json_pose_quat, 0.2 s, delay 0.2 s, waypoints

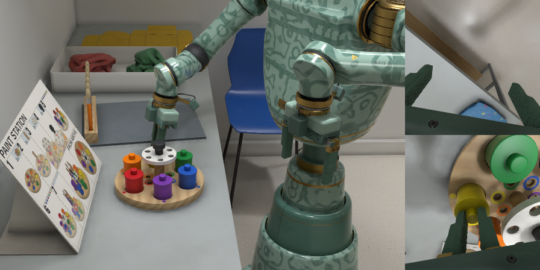R 460 -171 86, 20 -2 -98, 12 99 0, 16. L 409 370 272, 1 0 -100, 0 100 0, 110. Base. Camera 1136 1109 843, -49 -75 -45, -84 54 1
{"right": {"position": [0.460, -0.171, 0.086], "rotation": [0.101, 0.058, 0.993, -0.005], "gripper": 0.016}, "left": {"position": [0.409, 0.370, 0.272], "rotation": [0.005, 0.000, 1.000, -0.002], "gripper": 0.110}, "base": [0.000, 0.000, 0.000]}

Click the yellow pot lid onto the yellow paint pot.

{"right": {"position": [0.460, -0.171, 0.095], "rotation": [0.092, 0.058, 0.994, -0.003], "gripper": 0.008}, "left": {"position": [0.410, 0.370, 0.272], "rotation": [0.000, 0.000, 1.000, -0.001]}, "base": [0.000, 0.000, 0.001]}
